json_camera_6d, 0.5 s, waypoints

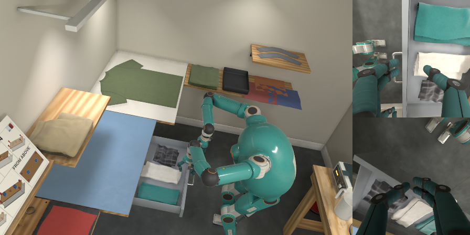R 150 245 2129, -27 73 63, 49 67 -56, 5, tips 0 -11 145, 12 11 147, -12 10 147. L 64 341 1940, -18 74 64, -97 -23 -1, 50, tips 0 34 145, 12 -33 147, -12 -33 147. Base. Camera 2351, 13 -75 -64
{"right": {"position": [0.150, 0.245, 2.129], "rotation": [0.831, -0.161, 0.533, 0.488, 0.670, -0.560], "gripper": 0.005, "thumb": [0.000, -0.011, 0.145], "index": [0.012, 0.011, 0.147], "middle": [-0.012, 0.010, 0.147]}, "left": {"position": [0.064, 0.341, 1.940], "rotation": [-0.146, 0.626, -0.766, -0.972, -0.235, -0.006], "gripper": 0.050, "thumb": [0.000, 0.034, 0.145], "index": [0.012, -0.033, 0.147], "middle": [-0.012, -0.033, 0.147]}, "base": [0.000, 0.000, 0.000]}

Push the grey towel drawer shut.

{"right": {"position": [0.158, 0.263, 2.142], "rotation": [0.934, 0.095, 0.345, 0.186, 0.696, -0.693], "gripper": 0.000, "thumb": [0.000, 0.002, 0.142], "index": [0.012, 0.000, 0.144], "middle": [-0.012, 0.000, 0.144]}, "left": {"position": [0.062, 0.351, 1.921], "rotation": [-0.145, 0.625, -0.767, -0.972, -0.234, -0.007], "gripper": 0.050, "thumb": [0.000, 0.035, 0.146], "index": [0.012, -0.033, 0.146], "middle": [-0.012, -0.032, 0.147]}, "base": [0.000, 0.000, 0.000]}
